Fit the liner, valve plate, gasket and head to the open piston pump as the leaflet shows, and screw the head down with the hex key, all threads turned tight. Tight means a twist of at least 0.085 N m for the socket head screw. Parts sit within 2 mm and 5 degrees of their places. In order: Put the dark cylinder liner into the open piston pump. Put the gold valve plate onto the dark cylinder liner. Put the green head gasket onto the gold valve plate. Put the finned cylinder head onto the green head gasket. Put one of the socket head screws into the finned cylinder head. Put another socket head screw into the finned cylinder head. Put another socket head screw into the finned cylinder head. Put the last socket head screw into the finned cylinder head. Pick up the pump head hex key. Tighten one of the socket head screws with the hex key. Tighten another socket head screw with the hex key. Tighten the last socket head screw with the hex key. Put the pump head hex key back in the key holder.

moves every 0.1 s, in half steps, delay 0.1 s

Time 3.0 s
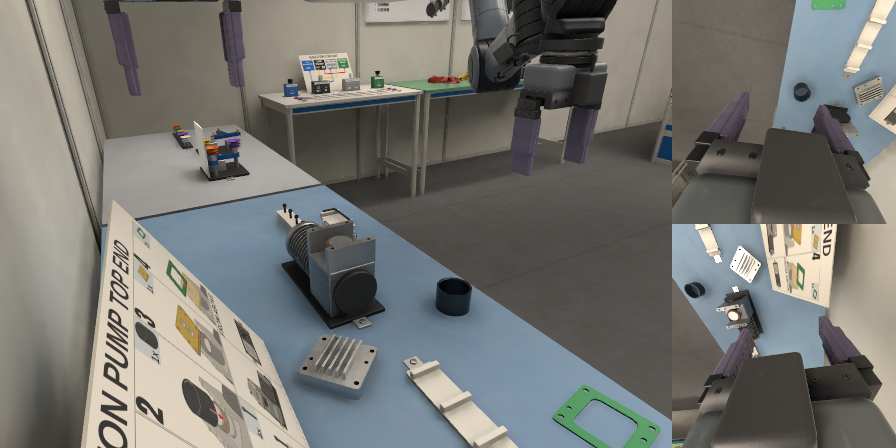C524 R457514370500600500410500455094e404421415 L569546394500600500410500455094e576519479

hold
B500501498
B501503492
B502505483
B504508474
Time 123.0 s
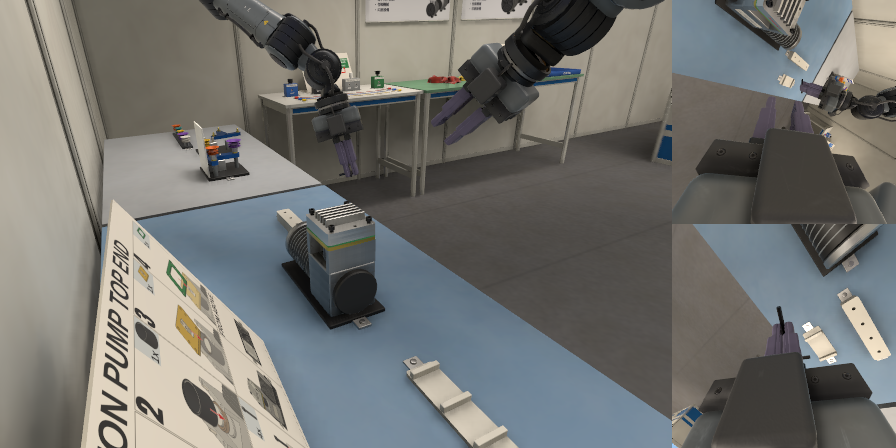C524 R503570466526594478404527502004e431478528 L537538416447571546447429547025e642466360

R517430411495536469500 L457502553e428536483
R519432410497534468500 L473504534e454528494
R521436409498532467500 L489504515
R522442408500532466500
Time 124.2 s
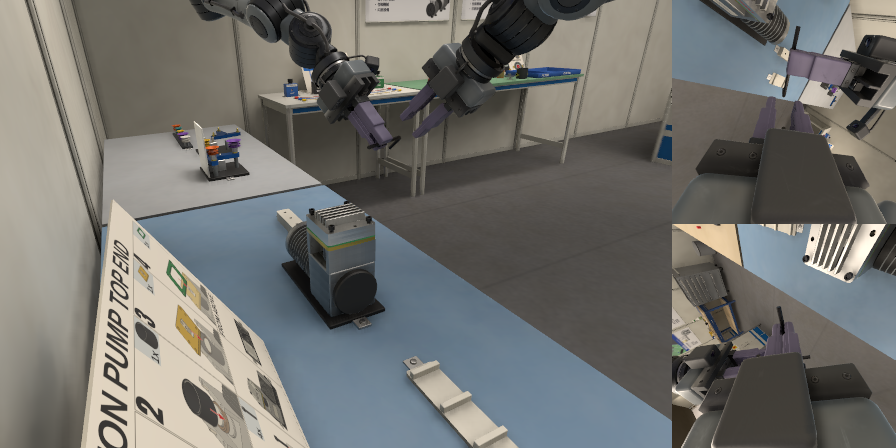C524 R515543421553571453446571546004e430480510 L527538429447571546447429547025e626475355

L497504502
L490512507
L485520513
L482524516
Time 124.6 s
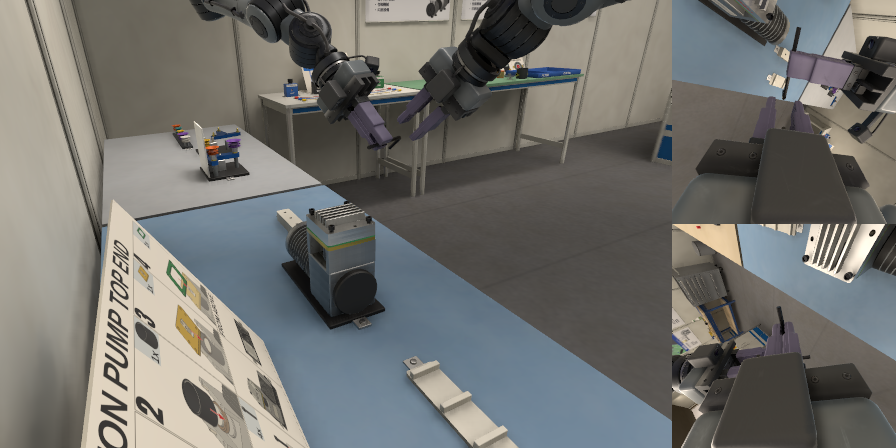C524 R515543421553571453446571546004e430480510 L525540430447571546447429547025e624476355

L482524516
L483522514
L488516511
L493510507
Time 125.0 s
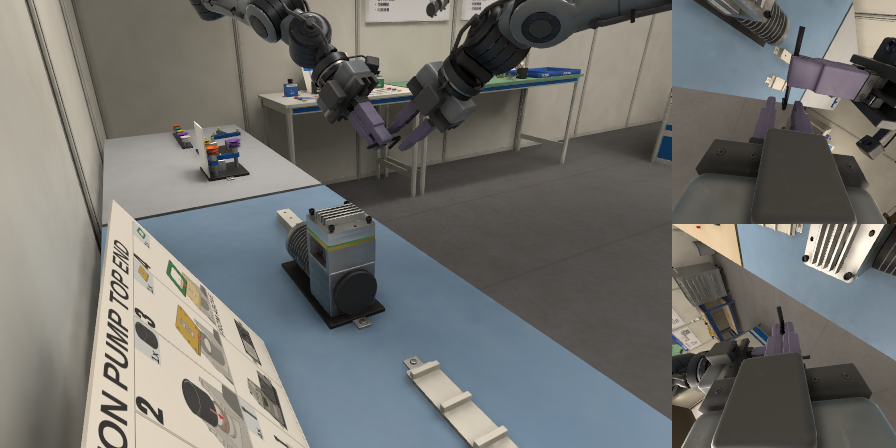C524 R515543421553571453446571546004e430480510 L522545433447571547447429547025e619481356

L497504502
hold
hold
L500500500500500500475
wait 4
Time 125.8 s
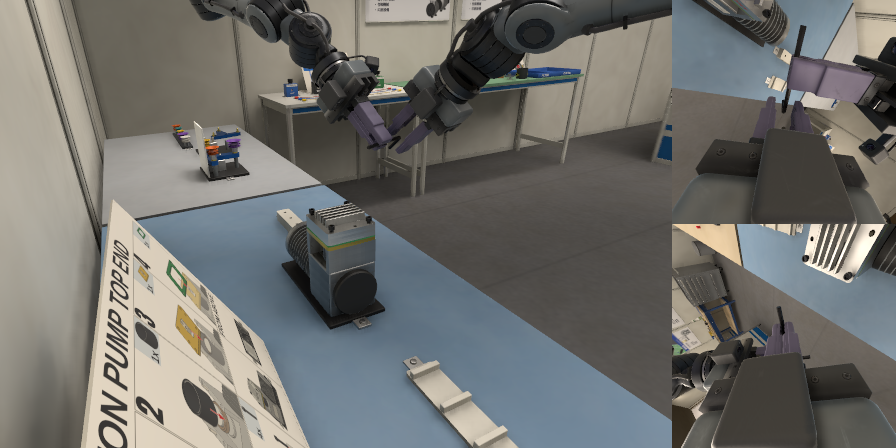C524 R515543421553571453446571546004e430480510 L521545434447571546447429547025e617483356

hold
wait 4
R500500500500500500515
hold
hold
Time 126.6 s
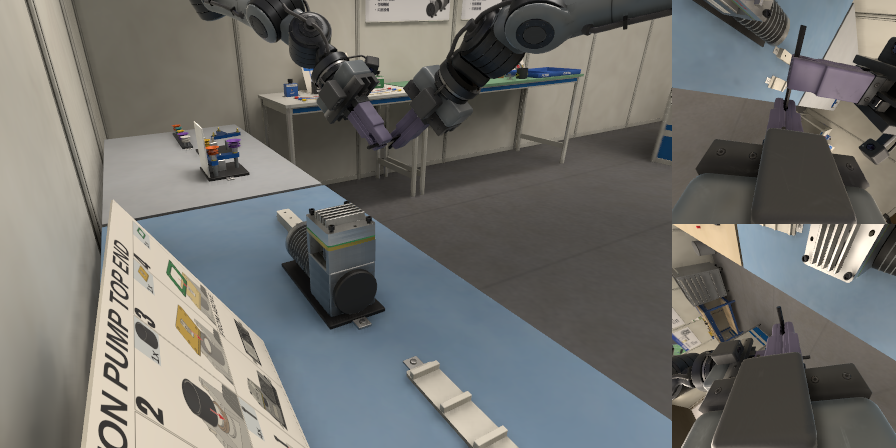C524 R515543421553571453446571546004e430480510 L521546434447571546447429547004e617483356

hold
hold
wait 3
R495494504 L489502495496502498500
R490486510 L479502488488504494500
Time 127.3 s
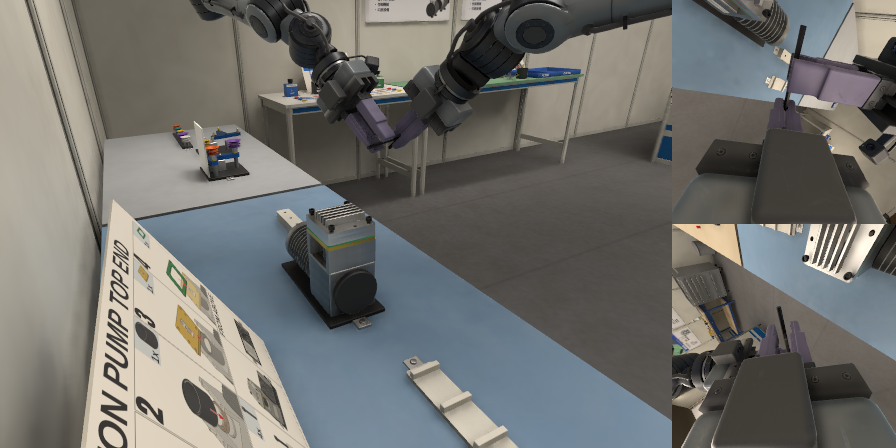C524 R515543421553571453446571546019e430480510 L521546434447571546447429547004e617483356

R477476519 L462504478482508488500
R467470529 L449508473476512483500
R447470543 L438510466469514481500e361470492
R440474563 L431512456465514479500e352458500
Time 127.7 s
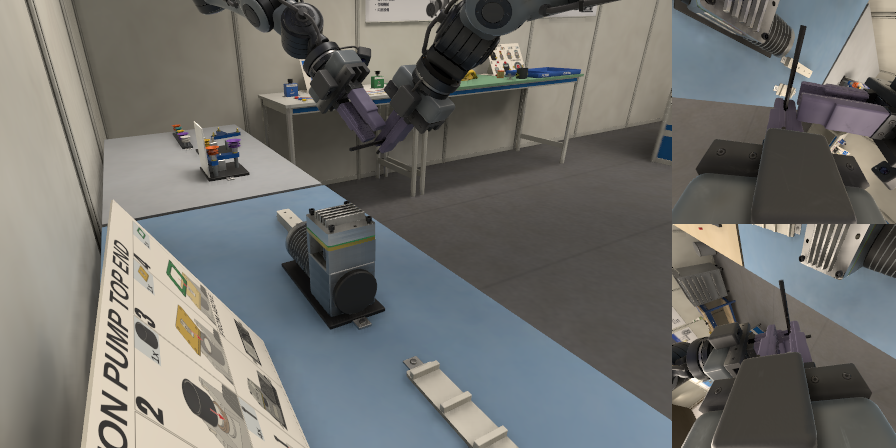C524 R510539425552571453446570546019e428475517 L514546431455580541446440558004e601481354

R433486578502498496500 L429516450467514475500
R419498573 L432514460469516473500
R418510571 L435518461469518473500
R418518571 L439522463469518473500
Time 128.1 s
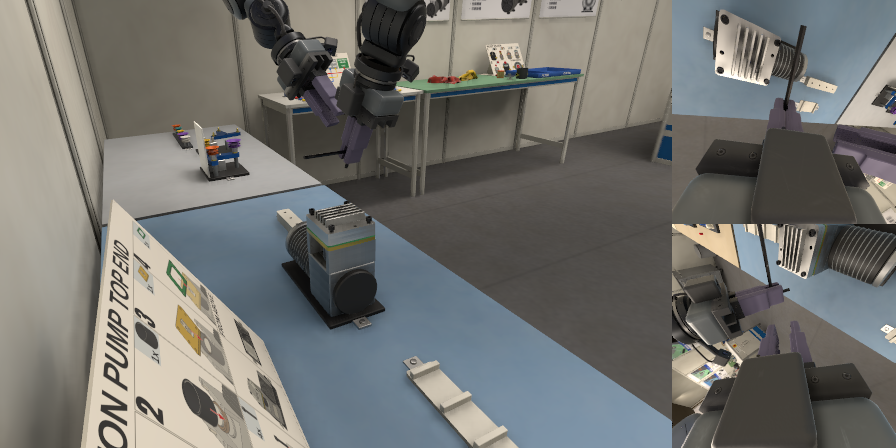C524 R494536440553571453447571547019e429465539 L499549421474594523445466577004e571473357

R419524573 L448528469472518475500
R419528573 L457532474476516478500e408468561
R423534570 L473528480483512483500e430468550
R425538567 L483520487489508491500e457476533
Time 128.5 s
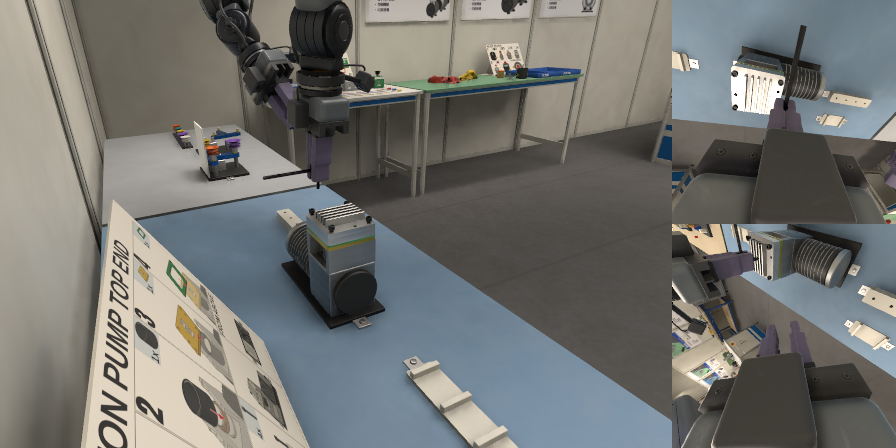C524 R476540456553570453447571547019e436457556 L487556414495600505453493588004e547466369

R433546558 L495512494494504495500e481494518
R445550550 Le495498506
R463544531
R483534514
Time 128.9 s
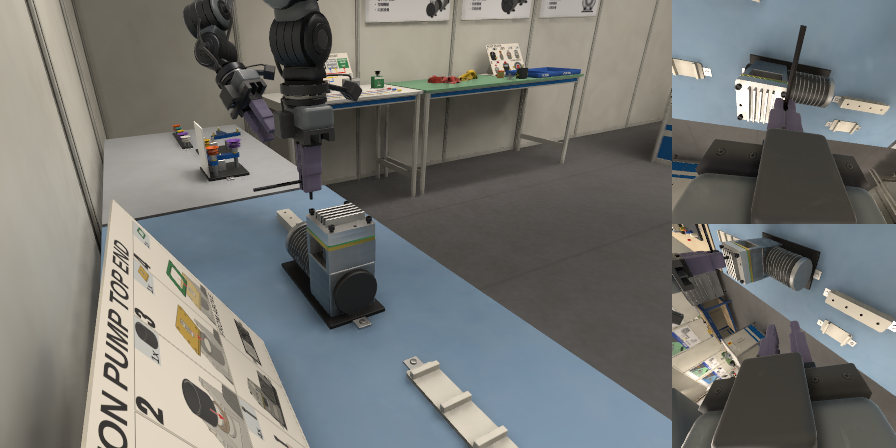C524 R461550469553570453447571547019e439455561 L485558412500600500456500590004e541463374

R494518505
hold
R500500500
hold
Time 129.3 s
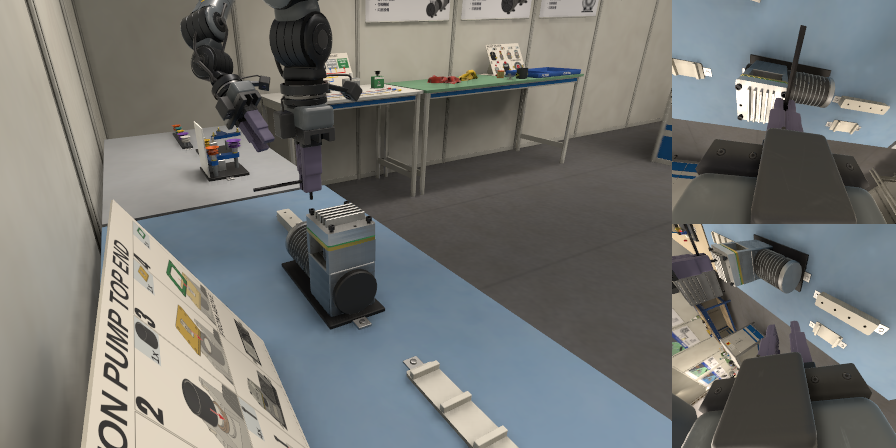C524 R459554471554570453447571547019e438456560 L485558412500600500456500590004e541463374

R500500500
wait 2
L500504500
L500510500
L500514500
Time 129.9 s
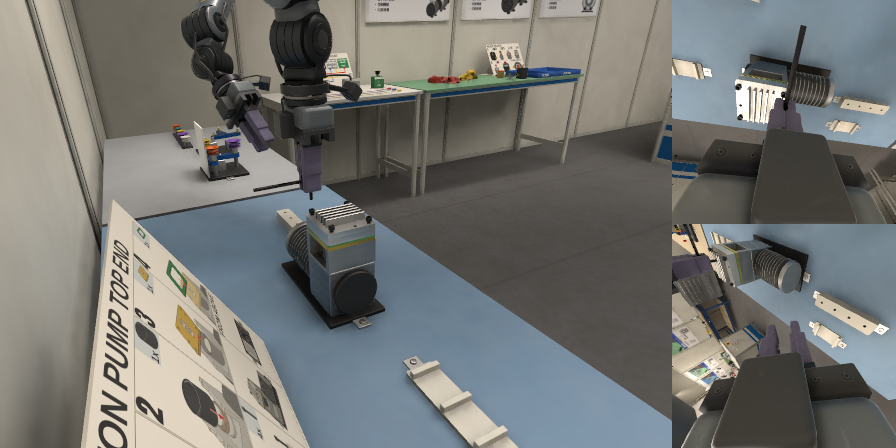C524 R459554471553571453447571547019e438456560 L485559412500600500456500590004e541463374

L500516497
L500516497
L500514500
L501510502
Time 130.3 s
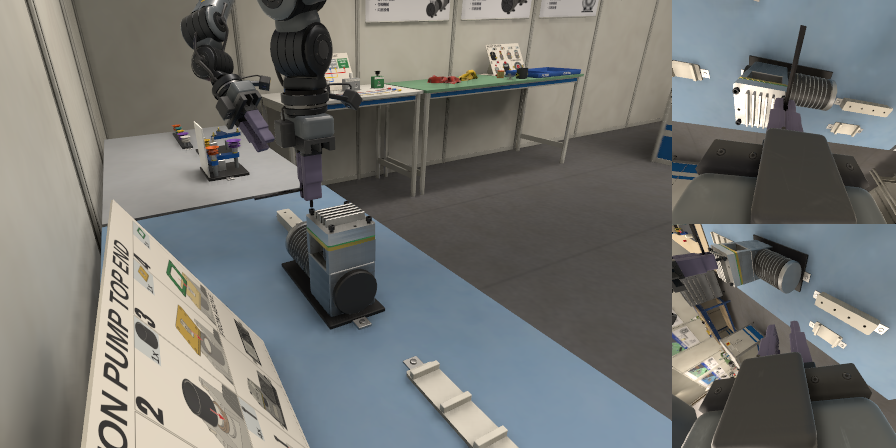C524 R459554471553571453447571547019e438456560 L485562412500600500456500590004e541465375

L500506500
L500504500501498502500
hold
L500502500500500500500
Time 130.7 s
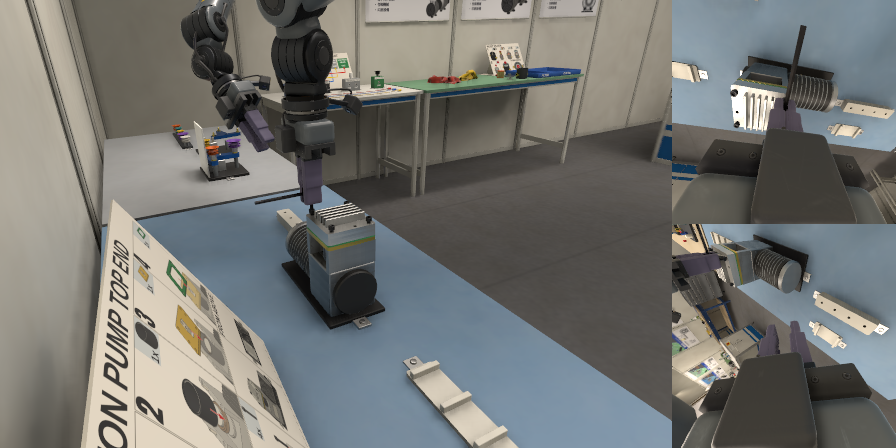C524 R459554471553571453447571547019e438456560 L485563412500600500455500589004e541466375

hold
L500502500500508500500
L500500500500546500500
L500500500500588500500
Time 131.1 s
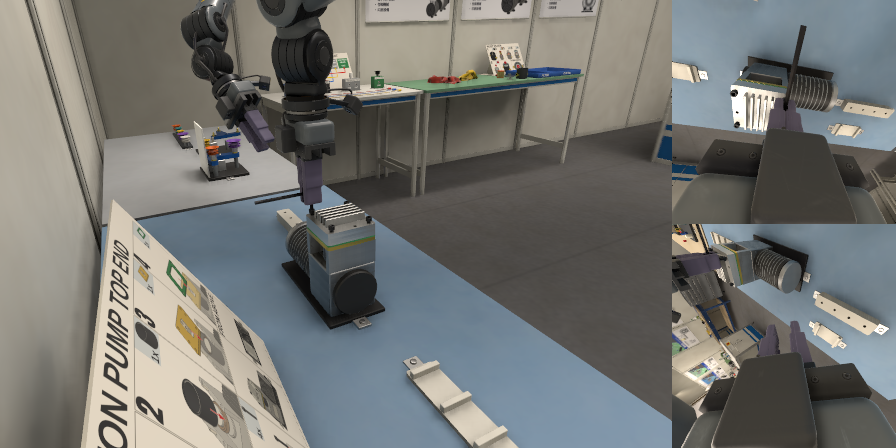C524 R459554471553571453447571547019e438456560 L485563412500600500457500590004e541466375

L500500500500606500500e486464505
L500500500500608500500
L500500500498608501500
L500500500498608501500e485464511
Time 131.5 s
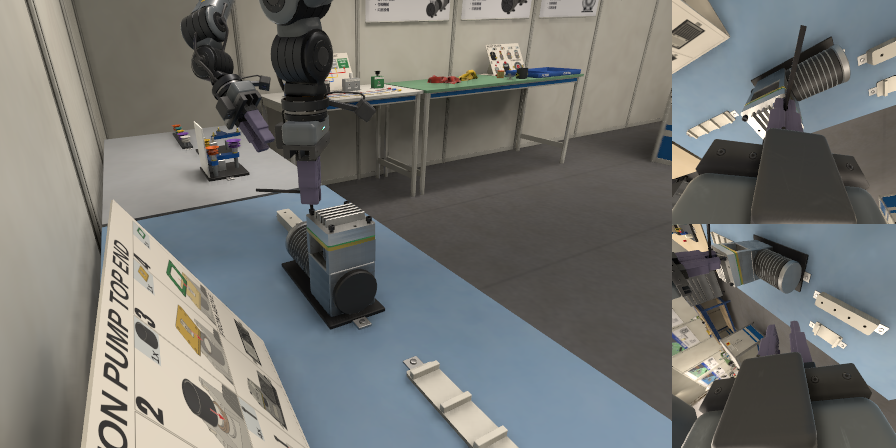C524 R459554471553571453447571547019e438456560 L485563412500600501529499596004e539460376

L500500500500608500500
L500500500500608500500
L500500500498608501500e483460517
L500500500498608501500
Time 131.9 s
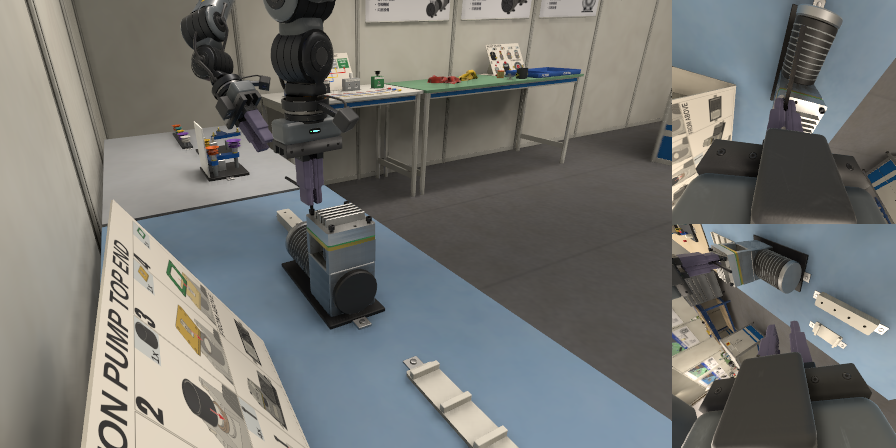C524 R459554471553571453447571547019e438456560 L485564412500600500590500543004e536452378

L500500500500608500500e491480514
L499500498500608500500e497494502
L499500498500608500500e498498501
L500500500500608500500e498498501
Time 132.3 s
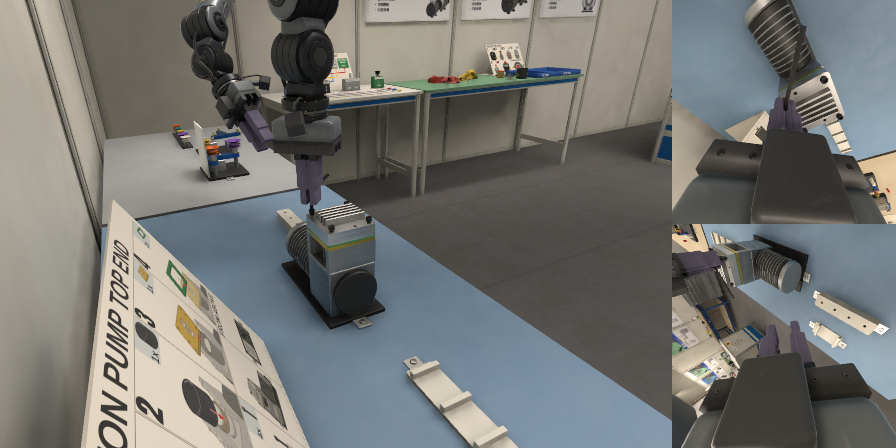C524 R459554471553571453447571547019e438456560 L485564412500600500593500463004e533447380

L500500500498610501500e500502500
Re499498498 L500500500500610503500e500498500
L499500498500608500500e498496501
L499500498500608500500e500500500
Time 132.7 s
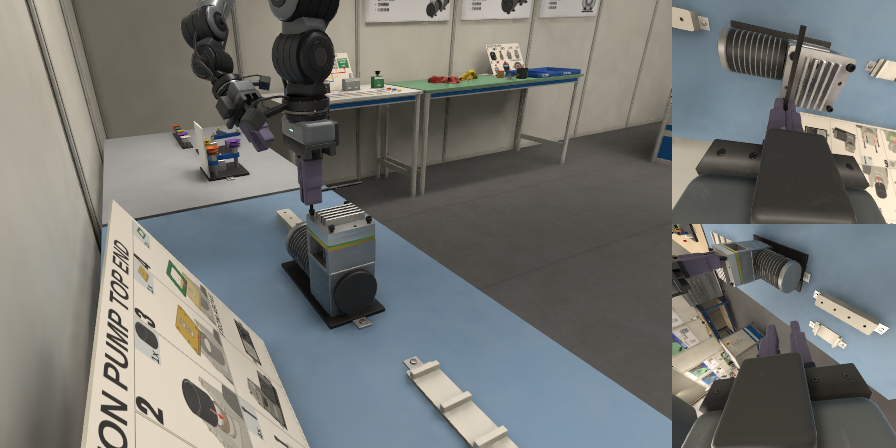C524 R459554471553571453447571547019e438456560 L485564412500600500535500406004e533446381

L500500500500608500500e500502497
L500500500500608500500e500502500
L498500501500608500500e498500501
L498500501500610500500e499502498
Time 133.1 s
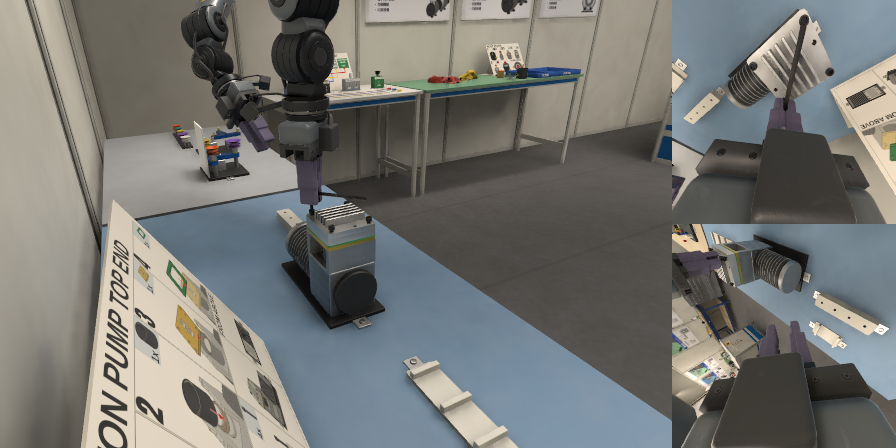C524 R459554471553571453447571547019e438456560 L485564412500600500455500411004e533447381

L500500500500610500500e500502497
Re500500500 L500500500501608502500e502500499
L500500500500608500500e498496501
L498500501500600500500
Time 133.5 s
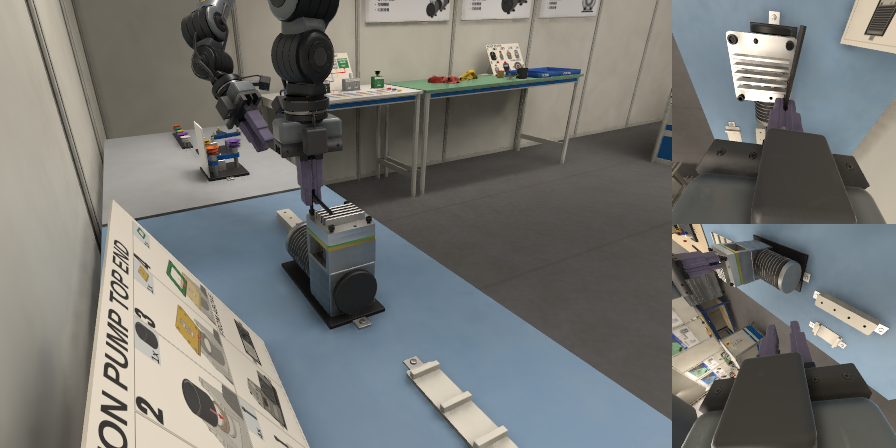C524 R459554471553571453447571547019e438456560 L485564412500600500404500473004e533447381

L500492500500556500500
L500486500500504500500
L498488501500448500500
L498496501500406500500
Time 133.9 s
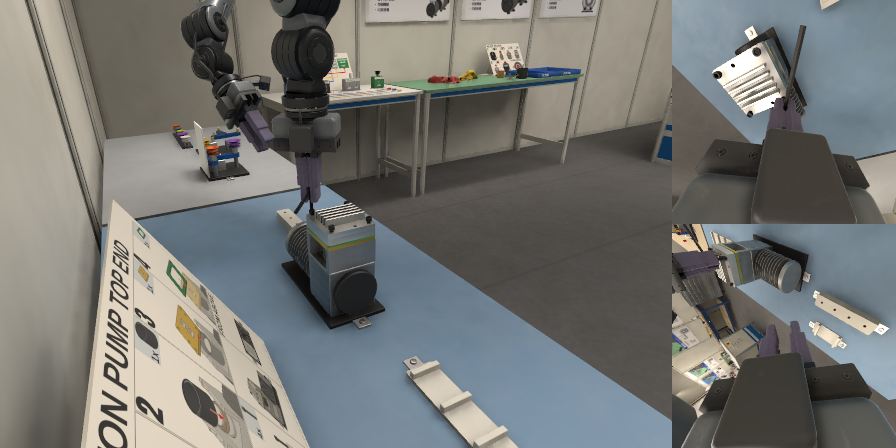C524 R459554471553571453447571547019e438456560 L485563412500600500402500518004e533444382

L502500499500388500500
L502500499500386500500
L500500500500386500500
L498500501500386500500
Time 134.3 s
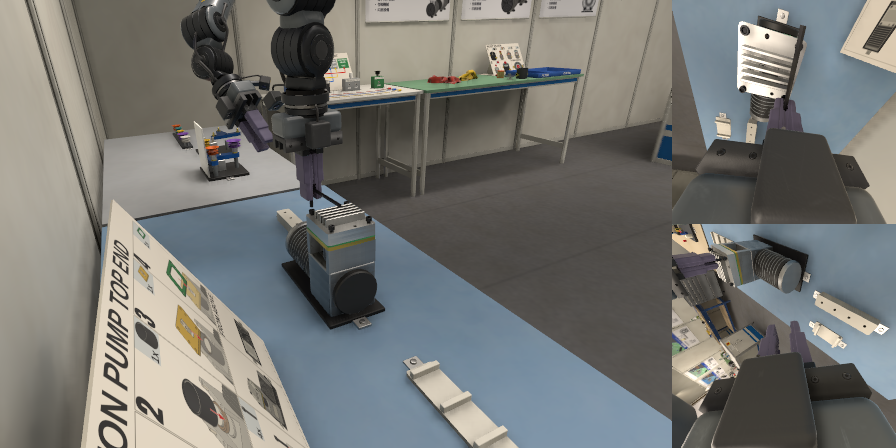C524 R459554471553571453447571547019e438456560 L485561412500600500419500441004e536451377

L500502500500386500500
L499502498500386500500e510526493
L499500498500386500500
L500500500500386500500
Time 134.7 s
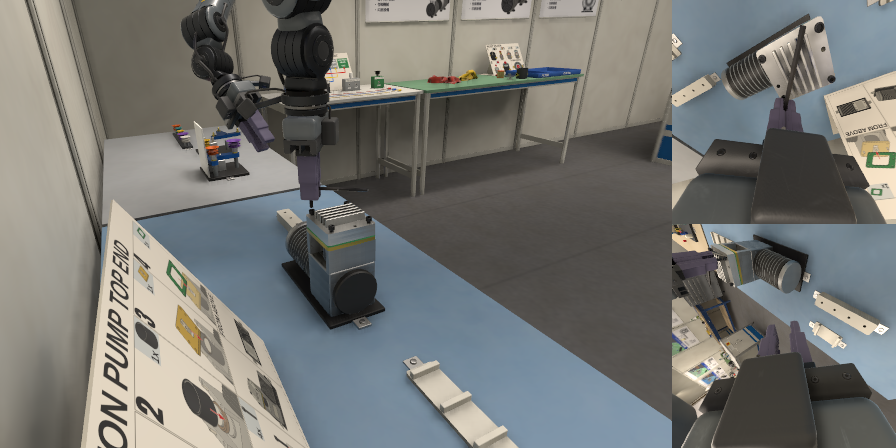C524 R459554471553571453447571547019e438456560 L485562412500600500494500400004e539459375

L500500500500386500500
L500500500500386497500e506516501
L500500500500386497500e502508503
L500500500500386500500e498498501
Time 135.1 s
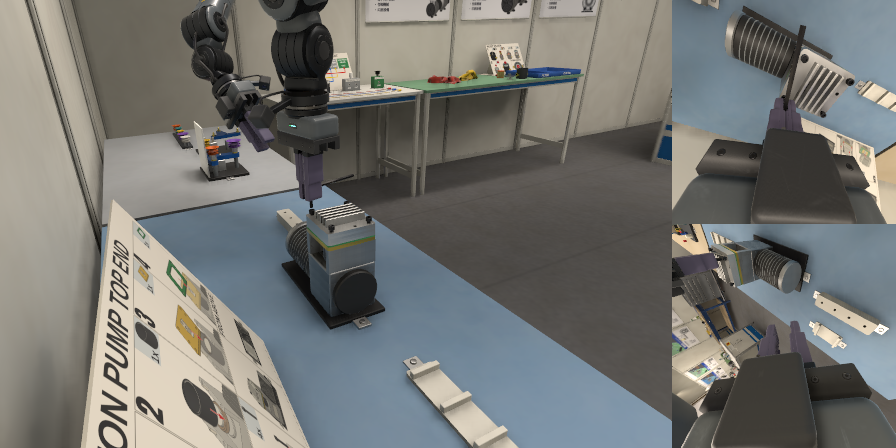C524 R459554471553571453447571547019e438456560 L485562412500600501572500431004e541465374

L503502500500386500500e500502500
L500500500500388500500e500500500
L500500500500386500500e498500501
L500500500500386500500e498502501
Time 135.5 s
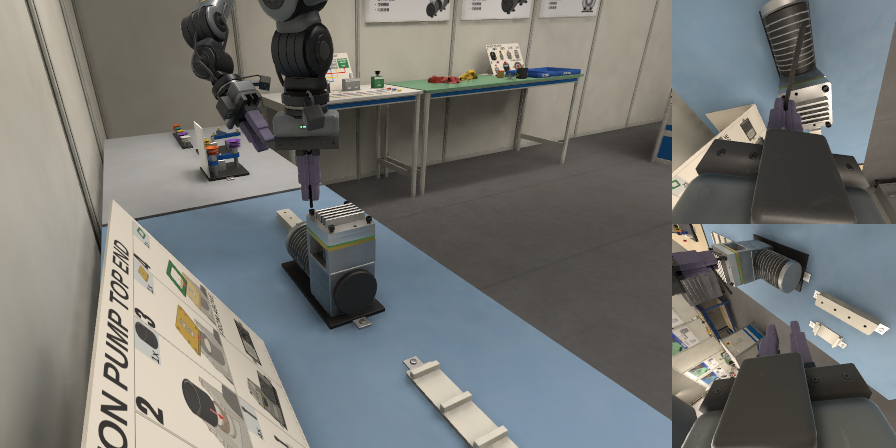C524 R459554471553570453447571547019e438456560 L485562412500600500599500510004e541465374

L501500502500386500500e498500501
L500500500502386499500e500502500
L500500500502386499500e500498500
L500500500500384500500e500498500
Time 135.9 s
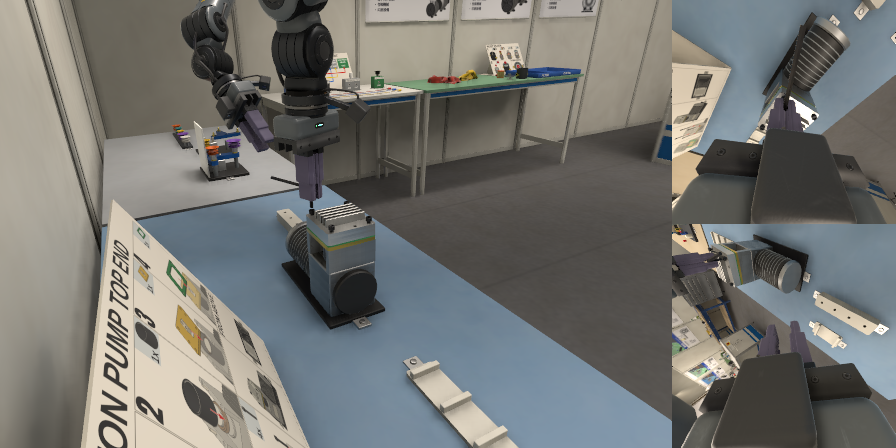C524 R459554471553571453447571547019e438456560 L485562412500600500556500583004e541465374

L500500500500386500500e500500500
L501500502500394500500
L500500500500434500500
L500500500500476500500
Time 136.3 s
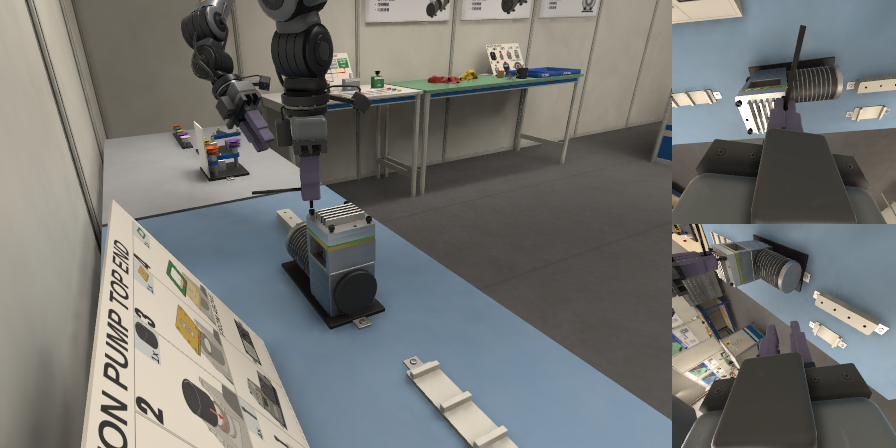C524 R459554471553571453447571547019e438456560 L485562412500600500475500597004e541466374

hold
hold
L500502500
L500506500500502500500
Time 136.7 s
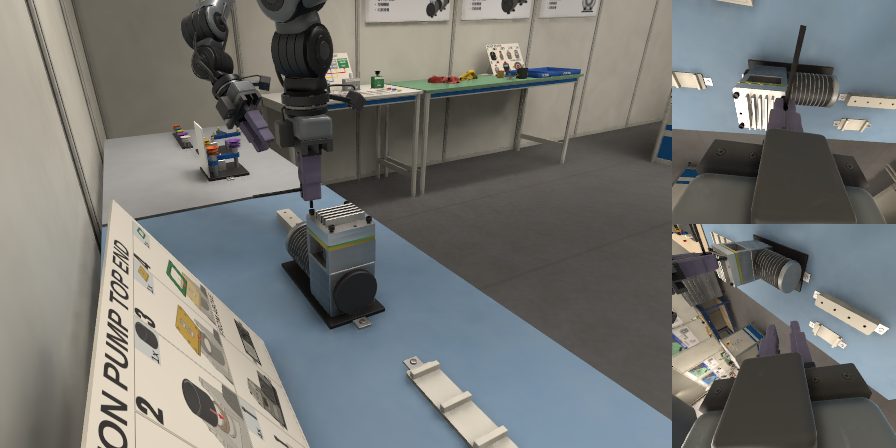C524 R459554471553571453447571547019e438456560 L485562412500600500465500594004e542467374

L500508500
L500510500500508500500
L500508500500548500500e493480500
L500502500500592500500
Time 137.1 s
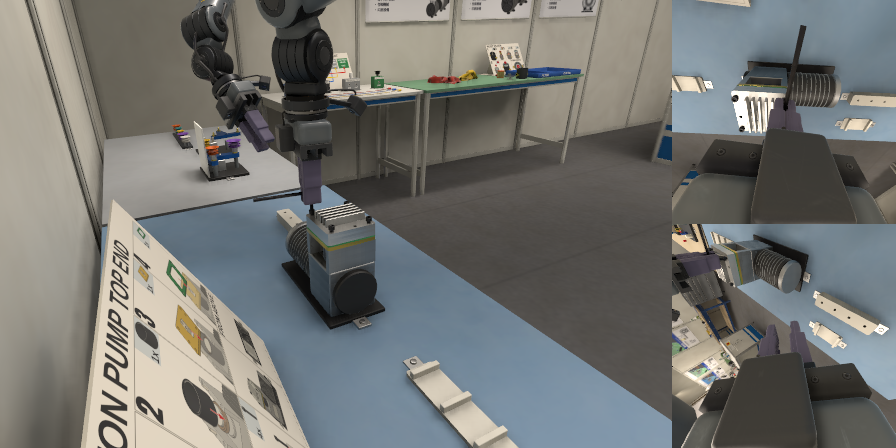C524 R459554471553571453447571547019e438456560 L485564412500600500472500596004e542468375

L500500500500612500500
L500500500500616500500
L500500500500616500500e486462508
L500500500500616500500
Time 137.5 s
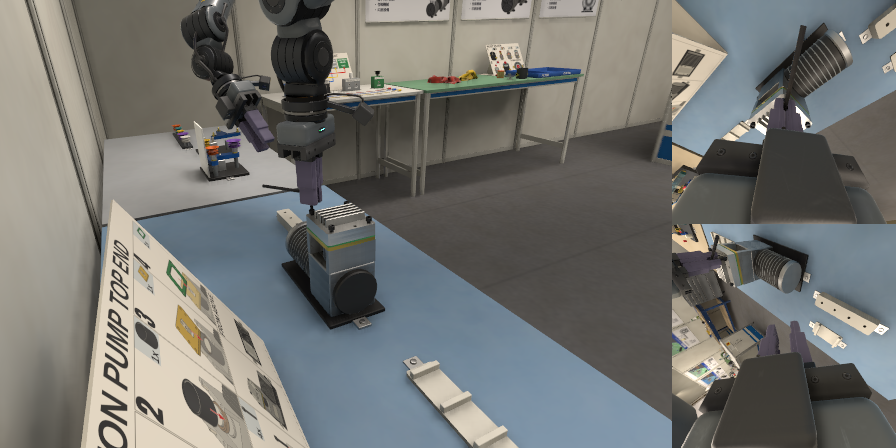C524 R459554471553571453447571547019e438456560 L485564412500600501553499585004e539461375

L500500500498614501500
L500500500498614501500e483462514
L500500500500616500500
L500500500500616500500e481458518
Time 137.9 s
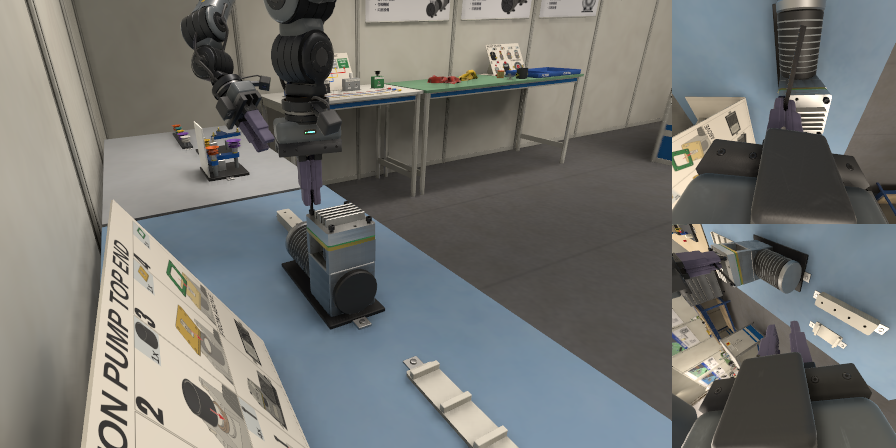C524 R459554471553570453447571547019e438456560 L485564412500600500599500513004e536453378

L500500500500614500500e484468516
L500500500500614500500e491482509
L499500498501616502500e498492504
L500500500501616502500e500498497
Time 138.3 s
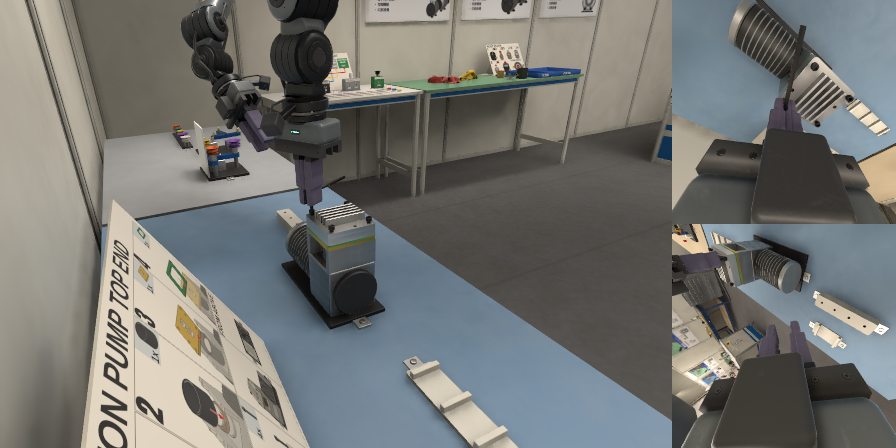C524 R459554471553571453447571547019e438456560 L485564412501600500573500432004e533446381

L500500500498614501500e499500498
L500500500498614501500e500502500
L500500500500616500500e500502497
L500500500502616499500e500502497
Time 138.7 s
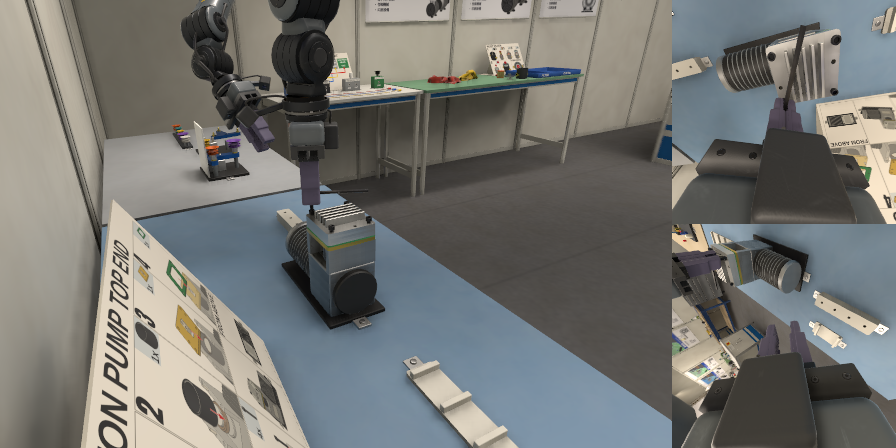C524 R459555471553571453447571547019e438456560 L485564412500600500494500400004e533446381

L500500500500616500500e500500500
L500500500501616502500e502500499
L500502500500614500500e498498501
L500502500500614500500e498498501
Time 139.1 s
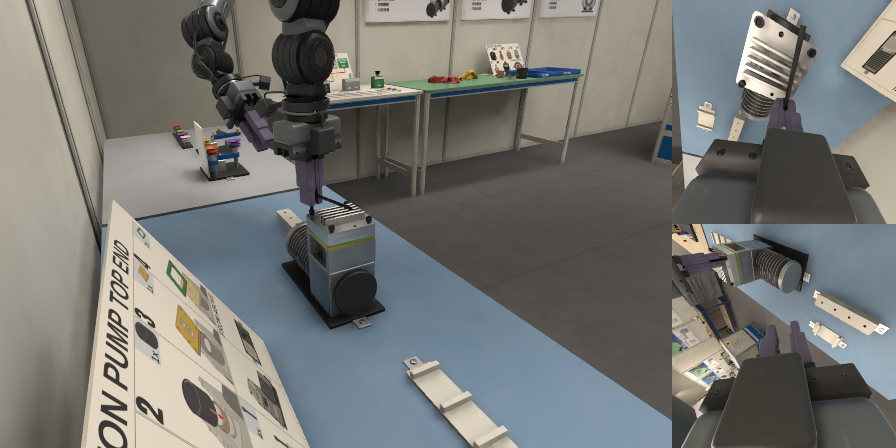C524 R459554471553570453447571547019e438456560 L485564412500600500419500441004e533446381

L500502500500616500500e499500498
L500500500500608500500e496492505
L500494500500562500500
L500486500500504500500
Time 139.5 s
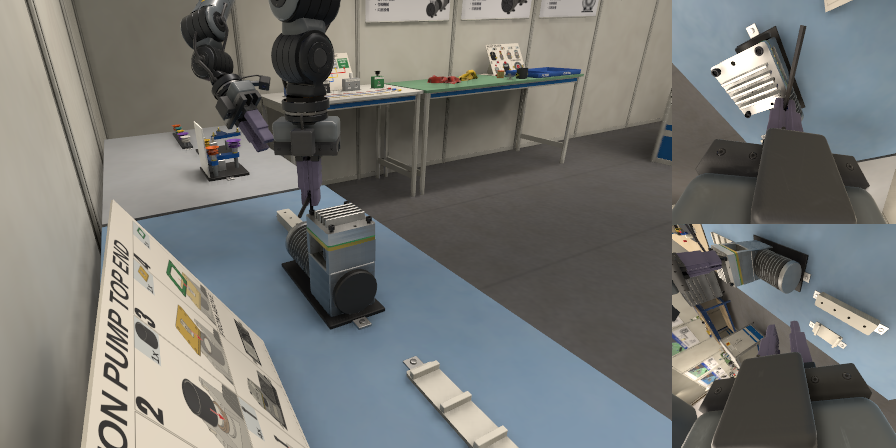C524 R459554471553571453447571547019e438456560 L485564412500600500401500512004e533445382

L500486500500448500500
L500496500500406500500
L500500500500388500500
L500500500500386500500
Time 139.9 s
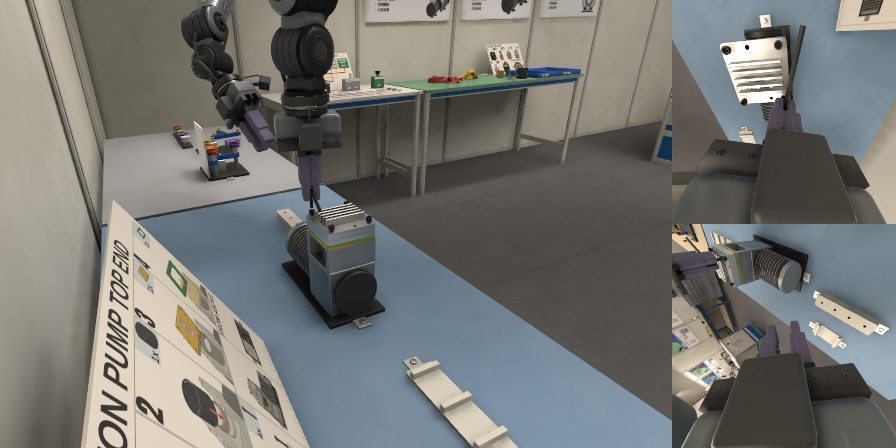C524 R459554471553571453447571547019e438456560 L485562412500600500404500471004e534447379

L500500500500386500500
L500500500500386500500
L500500500500386500500
L499502498499386498500e509528496
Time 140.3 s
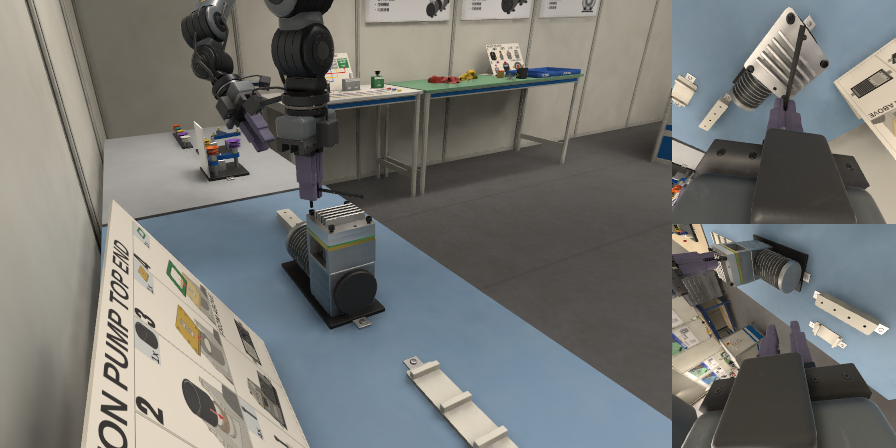C524 R459554471553571453447571547019e438456560 L485562412499600500461500408004e538456376

L499502498499386498500
L498500501500386500500
L501500502500386500500
L500500500500386500500e508518497
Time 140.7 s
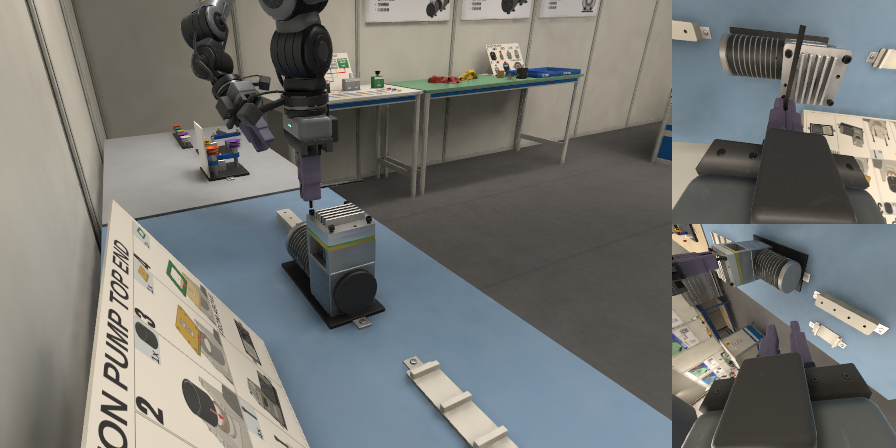C524 R459554471553571453447571547019e438456560 L485562412500600500546500411004e540463375

L500500500500386500500e502502499
L500500500500386500500e498498501
L500500500500386500500e501506502
L500502500500386500500e498500501
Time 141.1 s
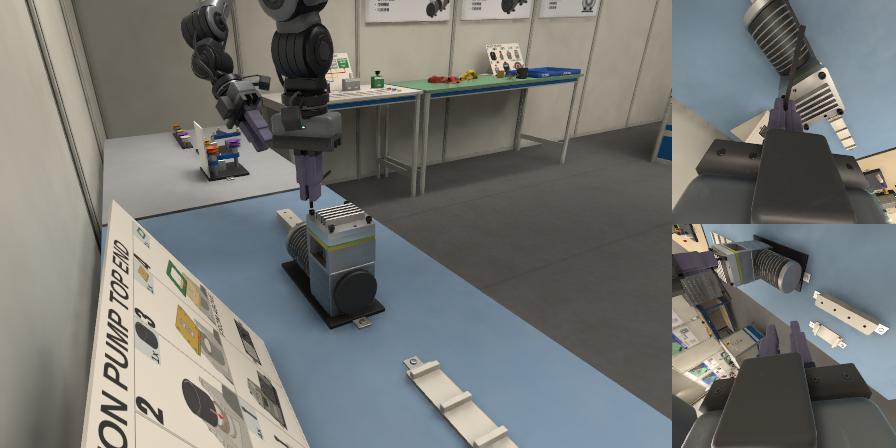C524 R459554471553571453447571547019e438456560 L485562412500600500598500478004e541465374

L502502499502386499500e500502500
L500498500502386499500e500500500
L500500500500386500500e498498501
L500500500500386500500e498502501
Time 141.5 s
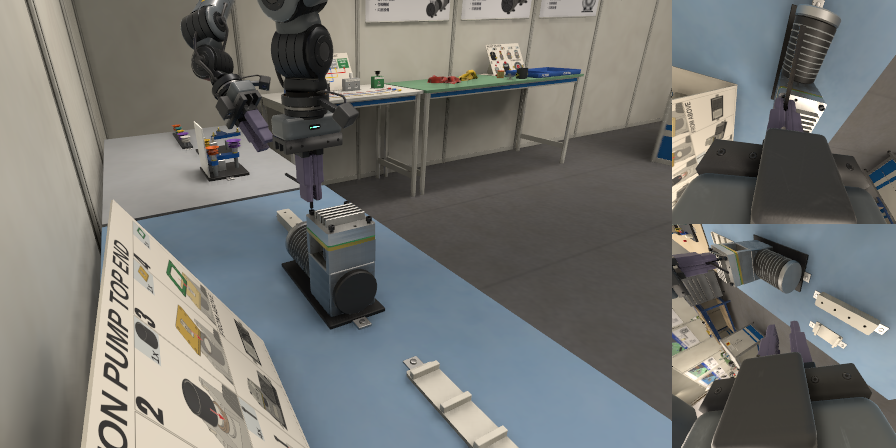C524 R459554471553571453447571547019e438456560 L485562412500600500580500560004e541466374

L501500502500386500500e498500501
L500500500500386500500e500502500
L500500500502386499500e498500501
L500500500502394499500e500502500
